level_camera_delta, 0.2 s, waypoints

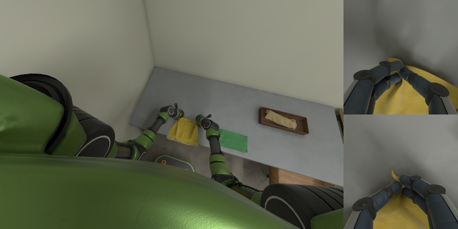R 219 957 356, 6 98 20, 56 13 -82, 0, tips 0 -7 146, 12 6 148, -12 7 147. L 53 958 406, 6 98 19, 99 -8 8, 0, tips 0 6 145, 12 -6 146, -12 -6 147. Base. Head 18 66. Camera 1804, 0 91 41, 100 0 0

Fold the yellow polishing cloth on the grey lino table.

R508503530502500499501t500510495i500490496m500494497 L509503530503500499500t500491496i500505498m500507497 B500500500
